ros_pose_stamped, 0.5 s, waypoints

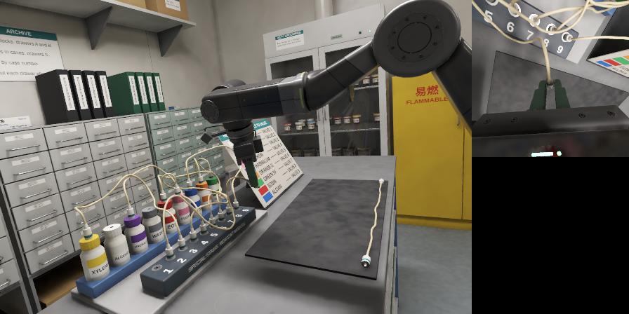R 687 -102 153, -1 -23 -97, 49 -85 20, 14. Base. Camera 331 519 356, 53 -82 -19, -85 -52 -13
pose: {position: {x: 0.6869, y: -0.1016, z: 0.1527}, orientation: {x: 0.961, y: 0.249, z: -0.035, w: 0.113}}
gripper: {position: 0.0136}
base: {forward: 0.0000, left: 0.0000, turn_left: 0.000}

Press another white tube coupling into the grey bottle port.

pose: {position: {x: 0.8001, y: 0.0153, z: 0.1842}, orientation: {x: 0.972, y: 0.103, z: 0.204, w: 0.047}}
gripper: {position: 0.0000}
base: {forward: -0.0002, left: -0.0002, turn_left: 0.000}
